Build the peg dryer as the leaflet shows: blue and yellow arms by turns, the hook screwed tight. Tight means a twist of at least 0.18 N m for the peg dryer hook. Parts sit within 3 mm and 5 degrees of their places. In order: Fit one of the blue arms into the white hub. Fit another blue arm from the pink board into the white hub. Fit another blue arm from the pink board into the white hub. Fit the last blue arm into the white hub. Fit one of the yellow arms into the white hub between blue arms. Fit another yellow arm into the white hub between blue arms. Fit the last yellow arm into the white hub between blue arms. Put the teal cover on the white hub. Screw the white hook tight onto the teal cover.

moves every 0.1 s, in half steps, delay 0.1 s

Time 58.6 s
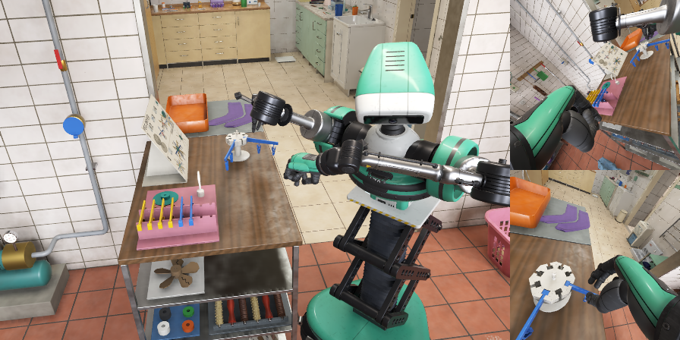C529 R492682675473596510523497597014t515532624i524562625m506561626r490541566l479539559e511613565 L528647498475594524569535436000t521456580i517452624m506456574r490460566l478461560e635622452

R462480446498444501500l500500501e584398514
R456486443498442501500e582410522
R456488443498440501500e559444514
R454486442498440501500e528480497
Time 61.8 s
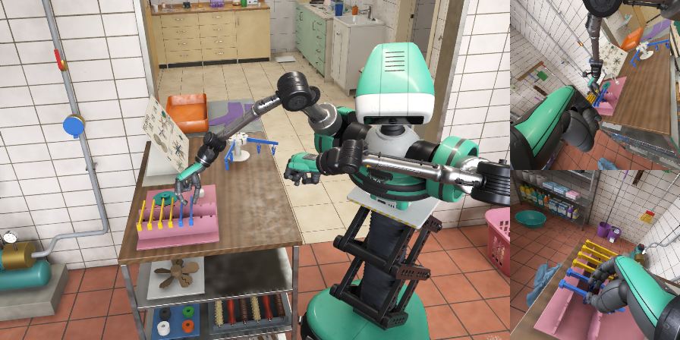C529 R439692546504594467401500487014t515532624i524562625m506561626r490540566l478539560e528601557 L528647498475594524569535436000t521456580i517452624m506456574r490460566l478461560e635622452

R503502500
R502520496
R504540492500498500500
R503548493
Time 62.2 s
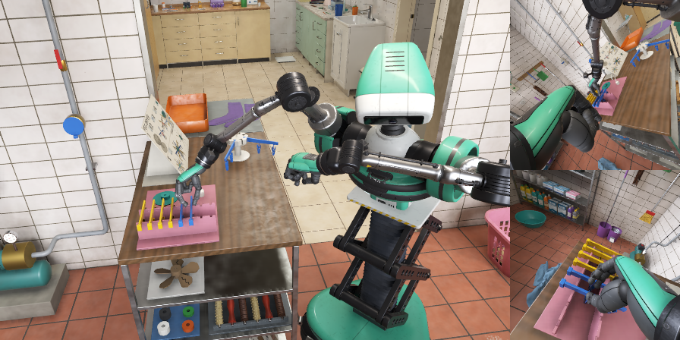C529 R440696546505594467401500487014t515532624i524562625m506561626r490540566l478539560e527602557 L528647498475594524569535436000t521456580i517452624m506456574r490460566l478461560e635622452

R502540499
R500524500
Rm500503500
Rm501504501
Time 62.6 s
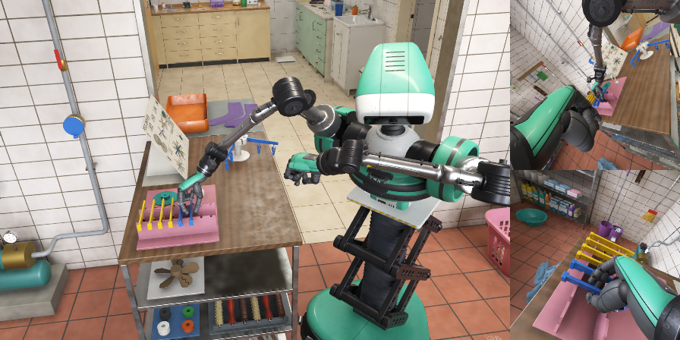C529 R440701545504594467401500486013t515532624i524562625m506558624r490540566l478539560e525604556 L528646498475594524569535436000t521456580i517452624m506456574r490460566l478461560e635622452

Rt500502500i500498500m501500501
Rt500504500i500496500m500498501
Rm500497501
Rt500504500i500496500m500502500
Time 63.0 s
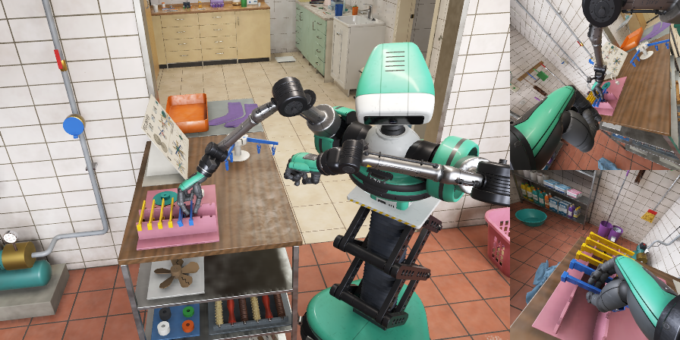C529 R440702545504594467401500486007t515535624i524559625m506556625r490540566l478539560e525604556 L528647498475594524569535436000t521456580i517452624m506456574r490460566l478461560e635622452

Rt500504500i500496500
Ri500496500m500503500
Rt500504500
Rt500502499i499498499m500500501
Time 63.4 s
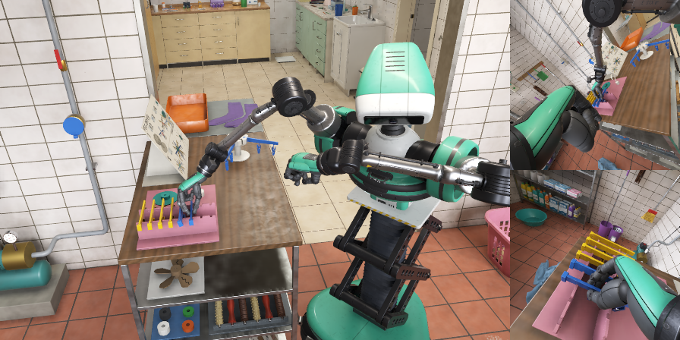C529 R440702545504594467401500486004t515538624i524556626m506557624r490540566l478539560e525604556 L528646498475594524569535436000t521456580i517452624m506456574r490460566l478461560e635622452

Rt500506498i499497499m500498500r500500498l500500499
Rt501510496i499495497m500496498r500500497l501500497
hold
Rt501511496i499494498m499496498r500500497l501501497
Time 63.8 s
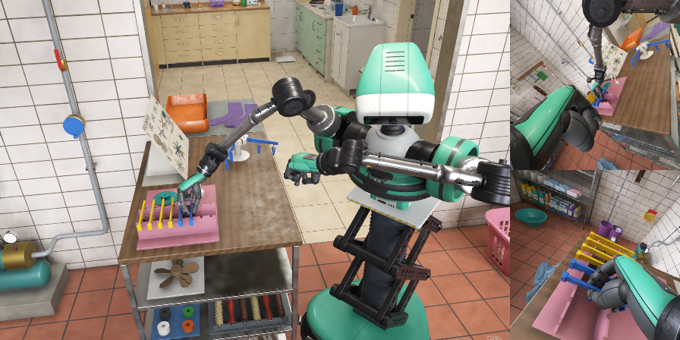C529 R440702545504594467401500486002t515539624i524556625m507556624r490540564l479539557e525604556 L528647498475594524569535436000t521456580i517452624m506456574r490460566l478461560e635622452

Rt501510497r500500497l501501497
hold
Rr500500497l500500498
Rl500500498
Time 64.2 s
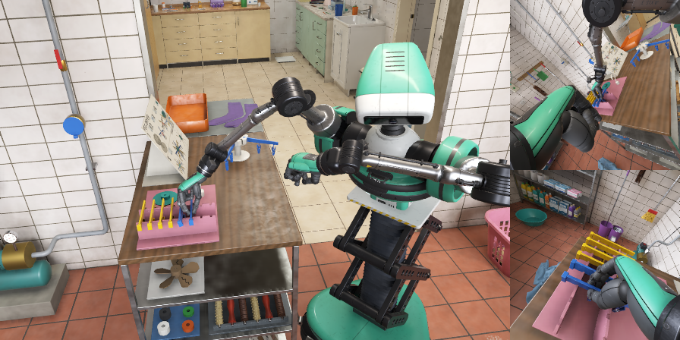C529 R440702545505594467401500486002t515539624i524555625m506555624r490540560l479540554e525604556 L528647498475594524569535436000t521456580i517452624m506456574r490460566l478461560e635622452

R501496502e500494507
R501490502r500501497l500501498
R500472500
R500452500
R501428502e530470508
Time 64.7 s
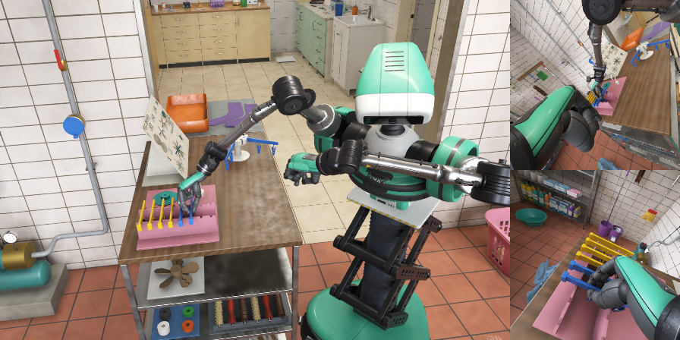C529 R439698545505594467401500486002t515539624i524555625m506556624r490541557l479541552e527602557 L528647498475594524569535436000t521456580i517452624m506456574r490460566l478461560e635622452

R505414507r499501499l500501499e535458524
R505406521e537454538
R510412537e535458539
R513426559r500502499e531466537
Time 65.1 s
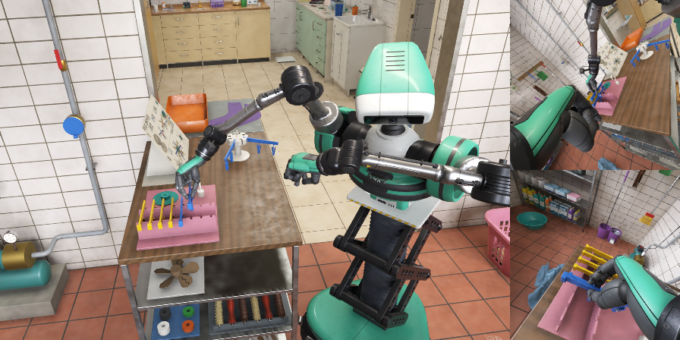C529 R440681548504594467401500486002t515539624i524555625m506556624r490542556l478542551e534593563 L528647498475594524569535436000t521456580i517452624m506456574r490460566l478461560e635622452

R518442580e527472530
R525460600500504500500e520480528
R527472613500506500500e514484520
R530482621500508500500e503492515
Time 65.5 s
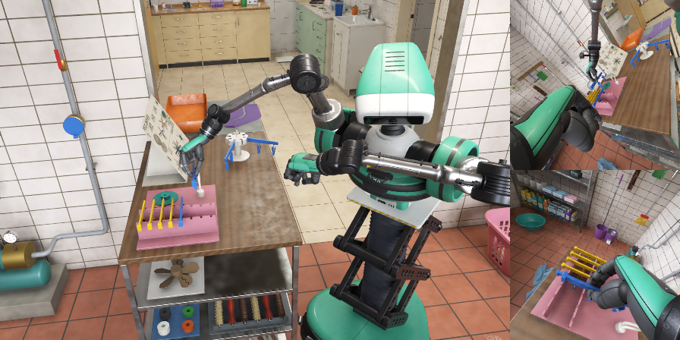C529 R444671565503594467401499488002t515539624i524555625m506556624r490543556l478542551e539588569 L528647498475594524569535436000t521456580i517452624m506456574r490460566l478461560e635622452

R530492628500510500500e491504501
R533498632502510499500e473518487
R533500632502510499500e456530480
R532498630500510500500e442538485
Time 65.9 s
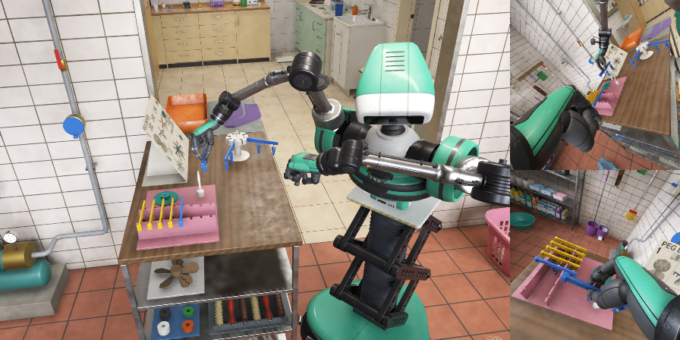C529 R450669591501594467400499495002t515539624i524555625m506556624r490543556l478542551e535591567 L528647498475594524569535436000t521456580i517452624m506456574r490460566l478461560e636622452

R533498632500512500500e436540504
R531498633500512500500e438530527
R532498634502512499500e438528544
R532498634502512499500e445522561
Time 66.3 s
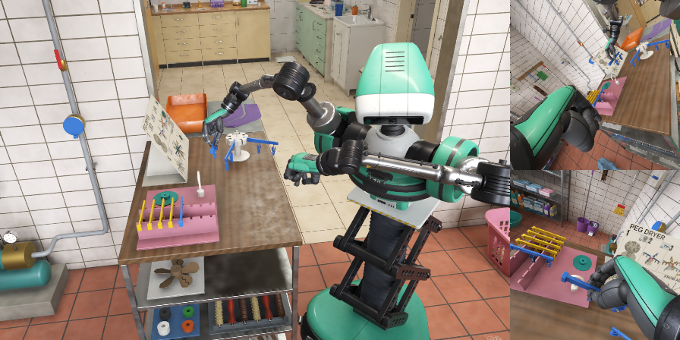C529 R456669618498594466400499503002t515539624i524555625m506556624r490543556l478542551e522597572 L528646498475594524569535436000t521456580i517452624m506456574r490460566l478461560e636622452

R534500633502512499500
R533498632500510500500e460520585
R533498632501510502500e460528588
R531500633501512502500e459540586
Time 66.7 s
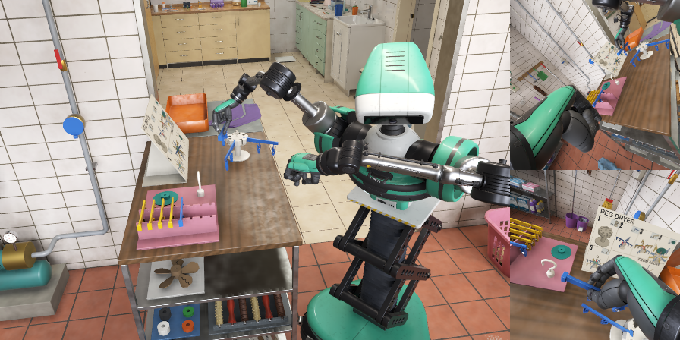C529 R463668645496594467401499511002t515539624i524555625m506556624r490543556l478542551e513602588 L528647498475594524569535436000t521456580i517452624m506456574r490460566l478461560e635622452

R533498632501512502500e469540594
R533500632500512500500e471550597
R532502630500512500500e481554600
R530508624500510500500e485564599
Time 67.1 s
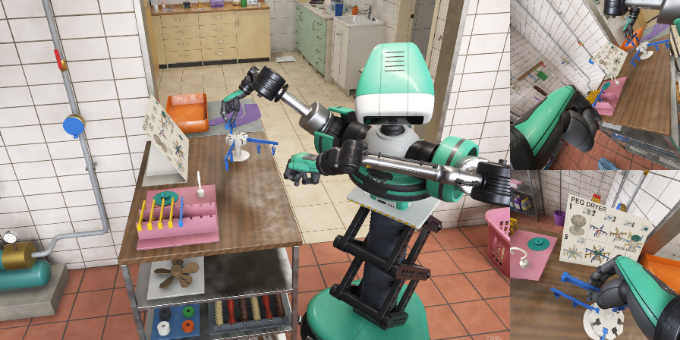C529 R469668672493594467402499519002t515539624i524555625m506556624r490543556l478542551e507612608 L528646498475594524569535436000t521456580i517452624m506456574r490460566l478461560e636622452

R528518615501508502500e497566598
R526528605e502574592
R522540592e511572588
R518548580500502500500e515574576
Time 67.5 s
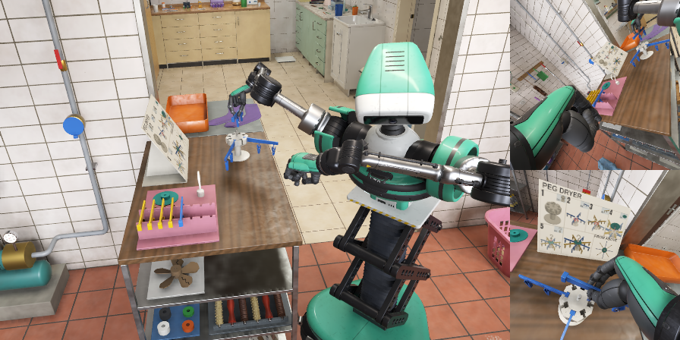C529 R475673695491594468403499523002t515539624i524555625m506556624r490543556l478542551e508626628 L528647498475594524569535436000t521456580i517452624m506456574r490460566l478461560e636622452

R515554566e517570562
R511558549e514566547
R506558533
R504552519
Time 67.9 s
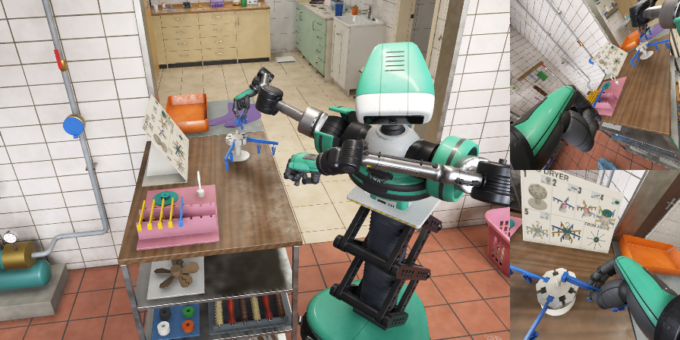C529 R477684707491594467403499523002t515539624i524555625m506556624r490543556l478542551e511639638 L528647498475594524569535436000t521456580i517452624m506456574r490460566l478461560e636622452

R501544512
R503530508
R501516504
hold
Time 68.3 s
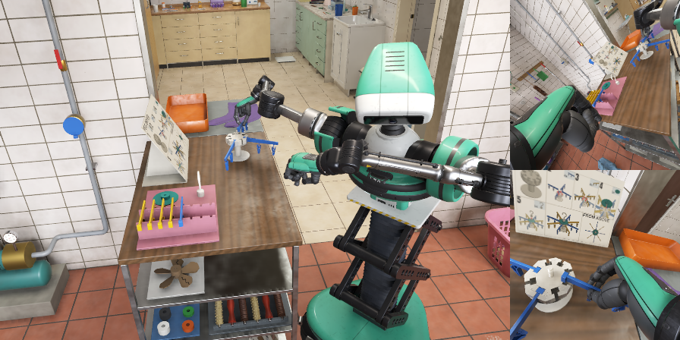C529 R478692709491594468403499524002t515539624i524555625m506556624r490543556l478542551e512642640 L528647498475594524569535436000t521456580i517452624m506456574r490460566l478461560e635622452

R500500500
hold
hold
R501504502503500500500
R500510503
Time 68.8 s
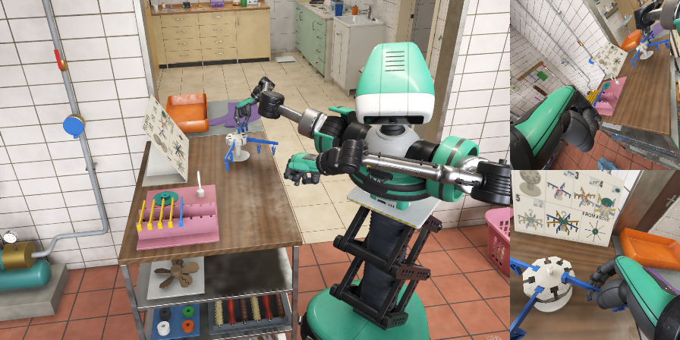C529 R478693710490594468403498524002t515539624i524555625m506556624r490543556l478542551e512642640 L528647498475594524569535436000t521456580i517452624m506456574r490460566l478461560e635622452

R500512503
R500510500
R502508499
R500506500
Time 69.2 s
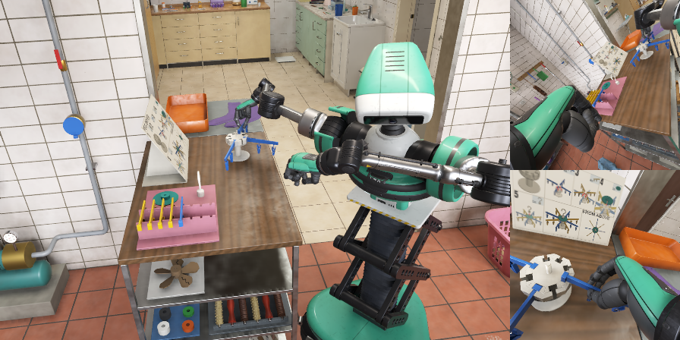C529 R478695710490595469403498524002t515539624i524555625m506556624r490543556l478542551e512642640 L528647498475594524569535436000t521456580i517452624m506456574r490460566l478461560e635622452

hold
hold
Rt500510497m500495498
hold
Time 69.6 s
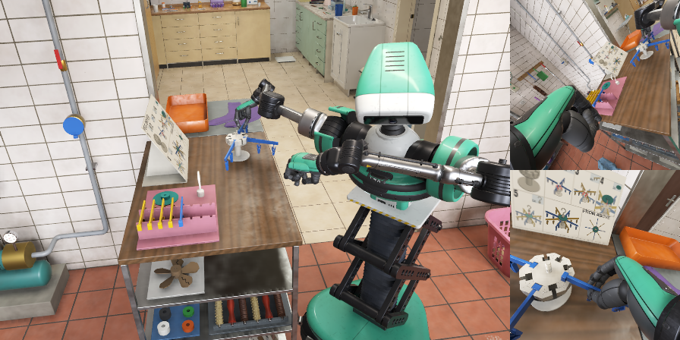C529 R478695710490595469403498524002t515539624i524555625m506556624r490543556l478542551e512642640 L528647498475594524569535436000t521456580i517452624m506456574r490460566l478461560e635622452

hold
R502506499506500498500t501517494i498491497m500492496r500500501l500500501
R502514499510500497500t503525488i497487494m499488493
R502520499t503526488i497486494
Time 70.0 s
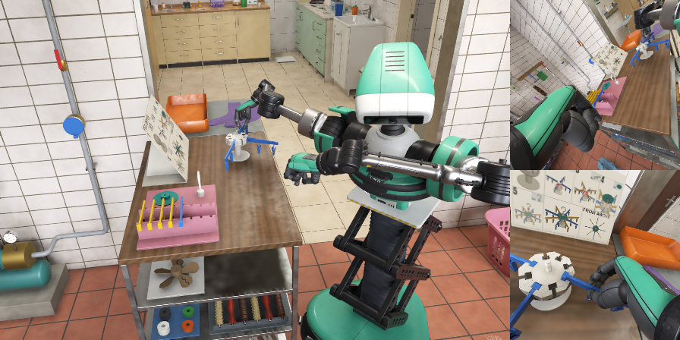C529 R478697710491596472403498524001t515539624i524555625m506555624r490543556l478542551e511641639 L528647498475594524569535436000t521456580i517452624m506456574r490460566l478461560e635622452

R500518500t503526488i497485494m499487493l501500500
R503512500502506499500i497486494r500500499
R507504500502512499500
R513498498500522500500
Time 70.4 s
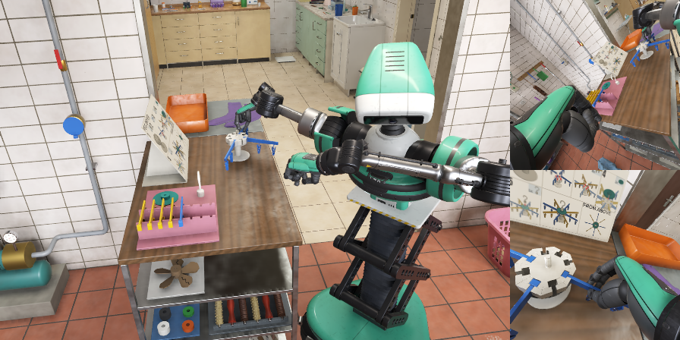C529 R478700710491596474404498528000t515539624i524554625m505555624r490543556l478542551e510640637 L528646499475594524569535436000t521456580i517452624m506456574r490460566l478461560e635622452

R518498497501530502500
R521498495501538502500
R524498493500544500500
R528498487500546500500
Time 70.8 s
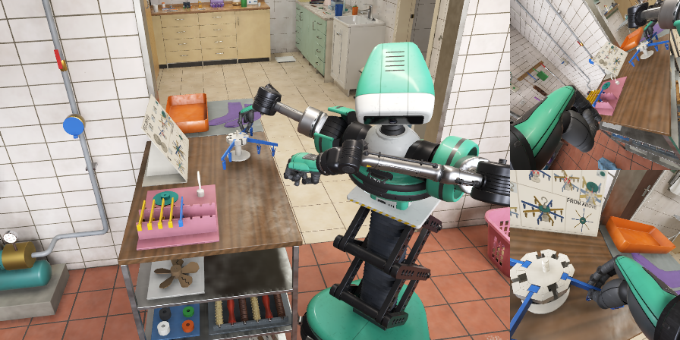C529 R482700709484596477414497551000t514539624i524554625m505556625r490543556l478542551e507633630 L528647498475594524569535436000t521456580i517452624m506456574r490460566l478461560e635622452

R531500485502548499500
R533500481502548499500
R534498478499546498500e490462448
R533498474500546500500t505526488m500485492
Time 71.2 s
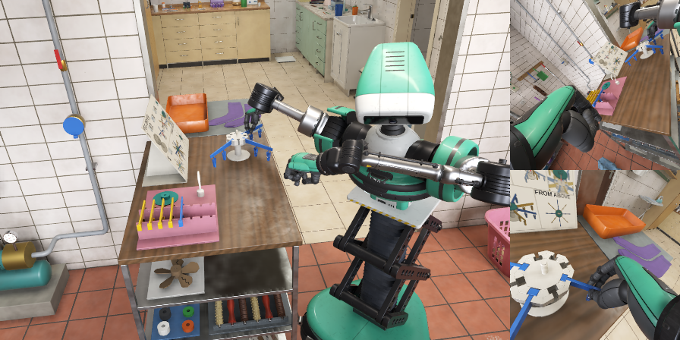C529 R488700705478596484435498576000t514539624i523553625m505556625r490543556l478542551e504626620 L528647498475594524569535436000t521456580i517452624m506456574r490460566l478461560e635622452

R531500471500548500500
R529500469500548500500
R526498467500546500500m497487493
R520498463500546500500
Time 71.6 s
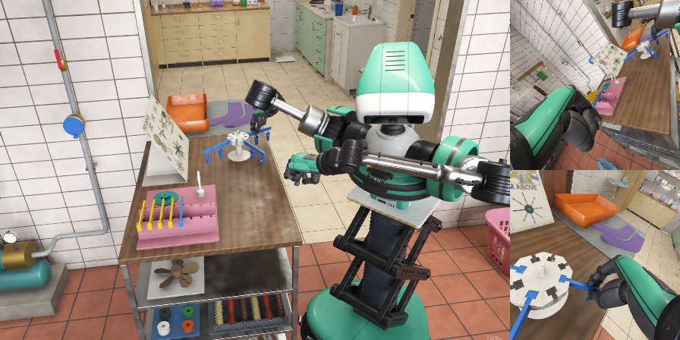C529 R494700700473596492464497593000t515539624i524553625m509556625r490543556l478542551e502621607 L528647498475594524569535436000t521456580i517452624m506456574r490460566l478461560e635622452

R516498461500548500500
R514498461500548500500
R510500459499548498500
R505500459497548500500t505526488i497488495m496485492e518468443
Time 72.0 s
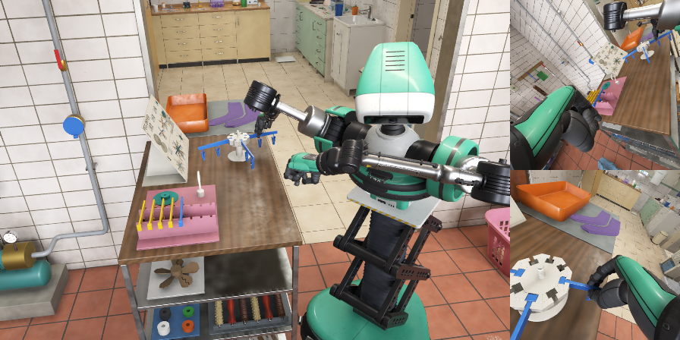C529 R497700692472596501497498600000t514540624i524553625m509556625r490543556l478542551e502617593 L528647498475594524569535436000t521456580i517452624m506456574r490460566l478461560e635622452

R502500459497546500500e527460451
R499498461500544500500e525468455
R492498464501540502500e500514438
R488498467500536500500e477564423
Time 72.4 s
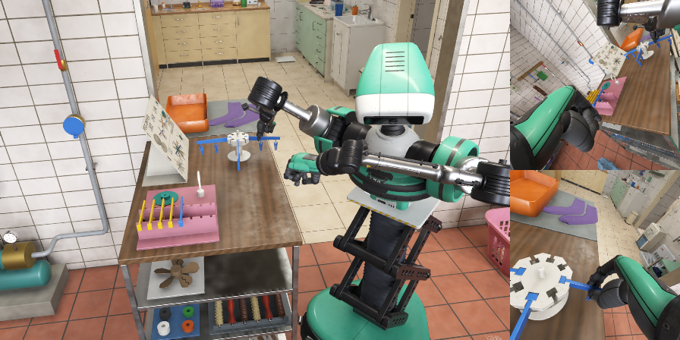C529 R497699684473596510527498596000t514539624i523553625m508556625r490543556l478542551e506613582 L528646498475594524569535436000t521456580i517452624m506456574r490460566l478461560e635622452

R489500468499536498500t506525488i497489495e471592418
R491500474499530498500t503512496i499495498m498493497e479584436
R494500482498522501500t500499500i501500500m500499500e489560457
R497500490498512501500i501501500m500501500e494534482
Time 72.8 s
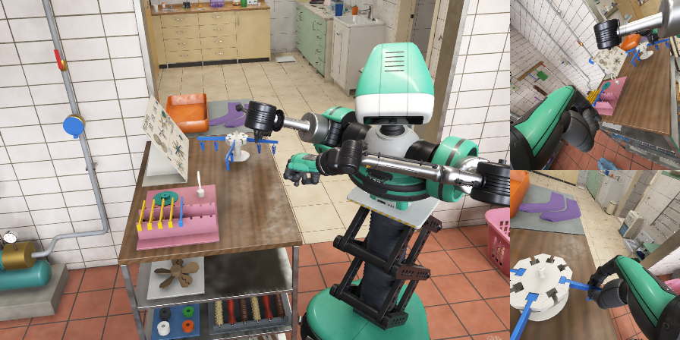C529 R496700679476596515547498588002t514538624i524554625m508557625r490543556l478542551e502628569 L528647498475594524569535436000t521456580i517452624m506456574r490460566l478461560e635622452

Rt500499500i500502500m501502500e498514494
R500500500499502498500t500499500i500502500m500502500
Rt500497500i499503500m500503500
Rt501495500i500505500m499504500r500500503l500499503
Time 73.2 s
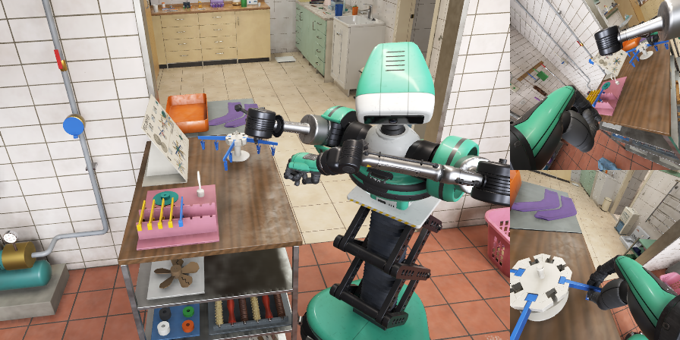C529 R496700678477596515549498587007t514536624i524556625m509559625r490543556l478542551e501631568 L528647498475594524569535436000t521456580i517452624m506456574r490460566l478461560e635622452

Rt501496500m499503500r500499504
Rm498502500r500498507l501498506
Ri500502500m499499500l500499504
Rm499499500r500500503l500500503
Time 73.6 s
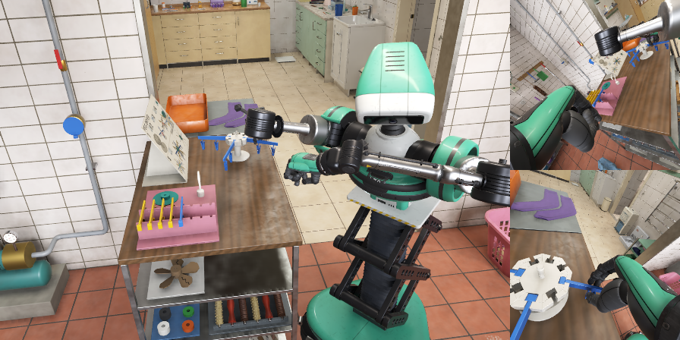C529 R496700678477596515549498587014t515532624i524561625m507562625r490541563l479540557e501631568 L528647498475594524569535436000t521456580i517452624m506456574r490460566l478461560e635622452

R500496500r500500502l500500502
R500488500r500500502l501499502
R500474500r500499503
R499454498r500499501e509486491 Le500500500
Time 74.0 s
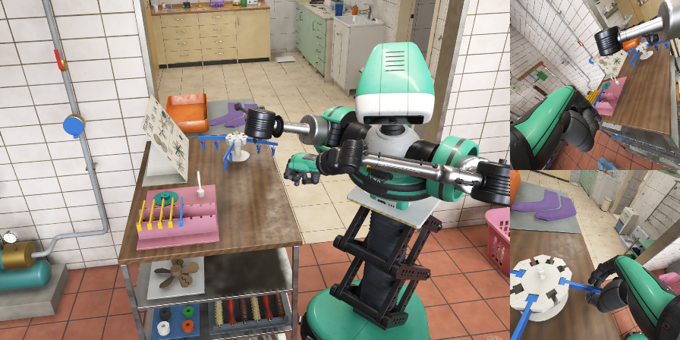C529 R496697678477596515549498587014t515532624i524561625m506562625r490541565l479539559e501630567 L528647498475594524569535436000t521456580i517452624m506456574r490460566l478461560e635622452

R497438495500498500500r500499501
R485432479500496500500
R470434462500494500500
R450444437500492500500
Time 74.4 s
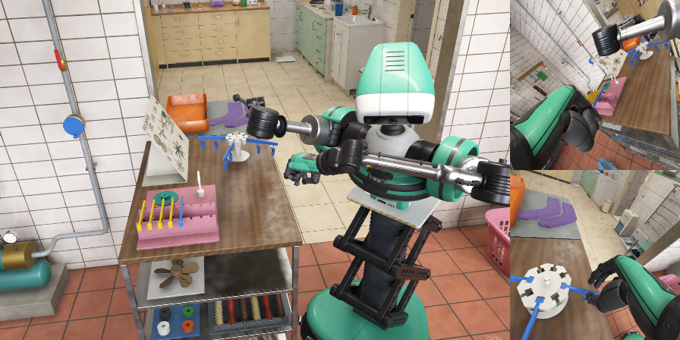C529 R493685675477596515547498588014t515532624i524561625m506561625r490540566l479539559e505629561 L528646498475594524569535436000t521456580i517452624m506456574r490460566l478461560e635622452

R433458417500488500500e536514430
R422470401500486500500e542518428
R416474393498484501500e544522431
R415478391498482501500e536550437
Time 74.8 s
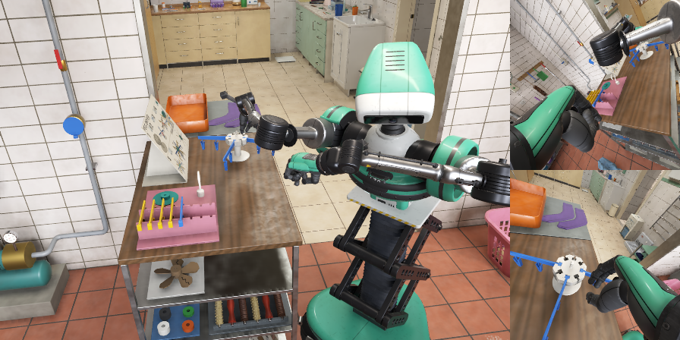C529 R478677656475596513539498592014t515532624i524561625m506561625r490540566l479539559e513633547 L528647498475594524569535436000t521456580i517452624m506456574r490460566l478461560e635622452

R416478393498480501500e527576449
R424486397500474500500e524586458
R435490402498466501500e527574466
R450500410498456501500e531560468
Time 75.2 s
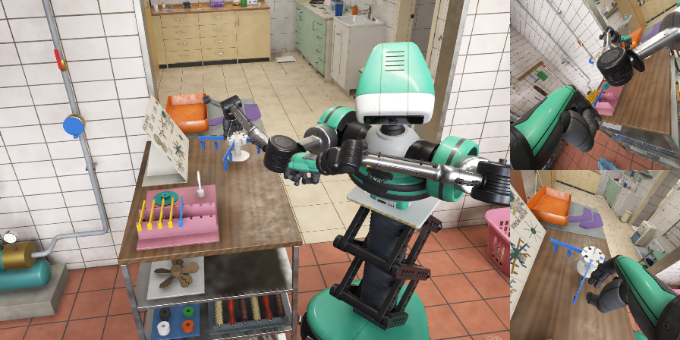C529 R463674635473596509523497597014t515532624i524561625m506561625r490540566l479539559e518649538 L528647498475594524569535436000t521456580i517452624m506456574r490460566l478461560e635622452

R462504416498448501500e533550471
R472508419498442501500e533552477
R475508424497440502500e528558485
R476512426497438502500e523564494
